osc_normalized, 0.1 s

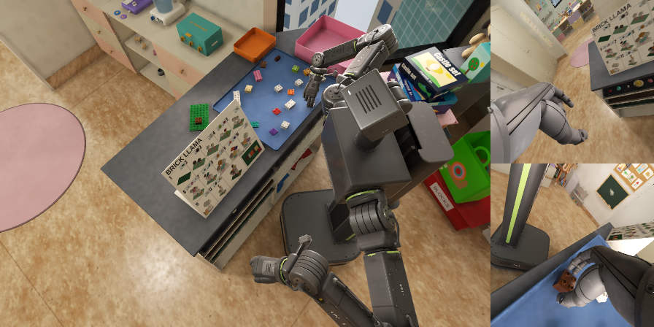R 50 -485 28, 0 1 -100, 48 88 1, 42, tips 13 10 105, 20 65 106, 5 65 106, -9 34 55, -18 33 49. L 380 299 330, 0 0 -100, -97 26 0, 30, tips 13 -10 104, 12 -69 105, 5 -37 63, -8 -34 55, -17 -32 50. Base. Camera 397 388 1157, 1 -45 -89, -99 9 -6

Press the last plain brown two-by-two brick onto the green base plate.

[0.001, 0.000, -0.002, 0.000, 0.000, 0.000, 0.18, 0.000, 0.006, 0.000, 0.000, -0.014, 0.000, 0.000, -0.011, 0.000, 0.000, 0.000, 0.000, 0.000, 0.000, 0.000, 0.000, 0.000, 0.000, 0.000, 0.000, 0.000, 0.25, 0.000, 0.000, 0.000, 0.000, 0.000, 0.000, 0.000, 0.000, 0.000, 0.000, 0.000, 0.000, 0.000, 0.000, 0.000, 0.000, 0.000, 0.000]
